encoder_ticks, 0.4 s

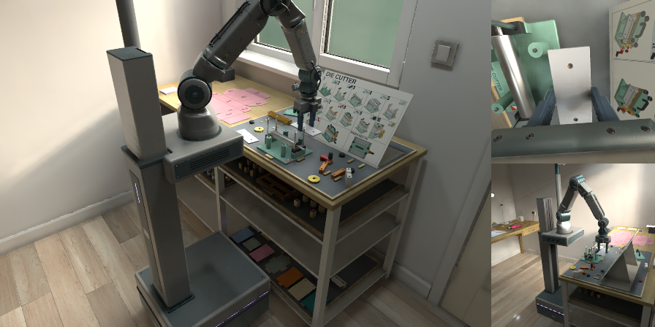R joints 33 37 21 116 -25 30 -81, 495 -124 110, 1 0 -100, 100 -5 1, 53. Torso joints 587. Base. Camera -501 -1021 738, 51 68 -52, 79 -61 -2
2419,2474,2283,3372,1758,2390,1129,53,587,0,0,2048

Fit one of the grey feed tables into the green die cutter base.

2463,2359,2342,3469,1797,2410,1089,43,587,0,0,2048
